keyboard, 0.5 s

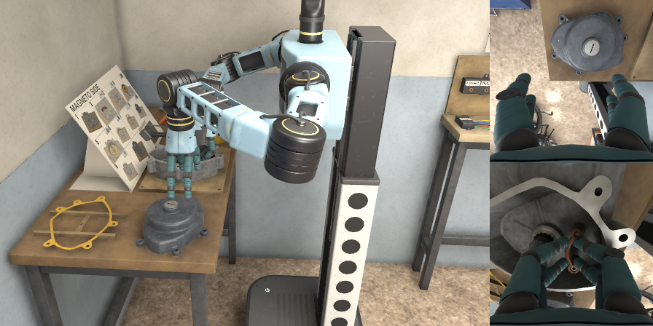R -142 620 1190, -17 98 -2, 97 18 14, 4, tips 19 -10 130, 19 10 130, -19 11 131, -19 -12 131. L -136 503 854, 0 100 0, 6 0 100, 112, tips 19 66 131, 19 -66 131, -19 -66 131, -19 66 131. Base. Camera 1520, 0 47 88, 100 0 0

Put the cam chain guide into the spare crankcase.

R> r7 s1 z11 thumb 0 -2 0 index 0 5 1 middle 0 2 0 ring 0 -2 0
